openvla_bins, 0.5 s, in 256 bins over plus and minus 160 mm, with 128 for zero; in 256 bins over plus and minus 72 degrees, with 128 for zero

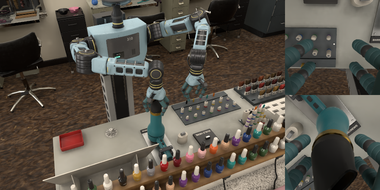R 66 69 1081, 4 79 61, -93 -20 32, 59, tips 19 -37 131, 19 38 131, -19 38 131, -19 -38 131. L 258 2 1141, 3 79 61, -94 24 -26, 52, tips 19 34 131, 19 -34 131, -19 -34 131, -19 34 131. Base. Camera 929, -4 -79 -61

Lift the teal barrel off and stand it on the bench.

129 141 138 129 154 148 81 128 138 128 128 118 128 128 118 128 128 138 128 128 128 128 128 128 128 118 128 128 128 128 128 128 128 128 128 128 128 128 128 128 128
